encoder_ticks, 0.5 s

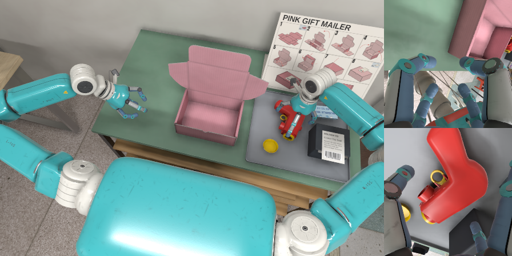R joints 78 64 -72 93 -87 85 -32, 507 -307 893, 0 1 -100, -23 -97 -1, 112, tips 0 -64 124, 97 0 108, 0 61 123, -97 0 107. L joints 48 95 -35 134 -67 56 25, 362 251 985, 20 -54 -82, 86 -30 41, 47, tips 0 30 123, 30 0 124, 0 -30 123, -31 0 124. Torso joints 382. Base. Camera -26 -52 1723, 42 12 -90, 24 -97 -2
2941,2779,1227,3102,1059,3019,1680,112,0,-64,124,97,0,108,0,61,123,-97,0,107,2590,3134,1653,3567,1285,2689,2334,47,0,30,123,30,0,124,0,-30,123,-31,0,124,382,0,0,2048

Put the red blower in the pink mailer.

2893,2755,1208,3088,1017,2964,1699,111,0,-64,124,100,0,105,0,61,123,-98,0,106,2590,3133,1653,3567,1285,2690,2334,47,0,30,124,30,0,124,0,-30,123,-31,0,124,382,0,0,2048
